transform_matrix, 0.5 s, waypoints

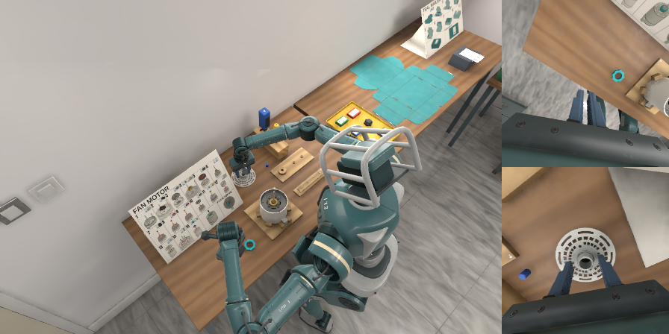R 574 -73 812, 0 -1 -100, 51 86 0, 46. L 321 332 993, 1 0 -100, 10 -99 0, 9. Base. Camera -11 625 2147, 35 -46 -82, -83 -56 -4
right matrix: -0.862 0.507 0.002 0.574 0.507 0.862 -0.007 -0.073 -0.005 -0.005 -1.000 0.812; gripper: 0.046
left matrix: 0.995 0.102 0.006 0.321 0.102 -0.995 0.000 0.332 0.006 0.000 -1.000 0.993; gripper: 0.009
base: 0.000 0.000 0.000

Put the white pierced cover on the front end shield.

right matrix: -0.862 0.507 0.003 0.574 0.507 0.862 -0.006 -0.073 -0.006 -0.003 -1.000 0.804; gripper: 0.006
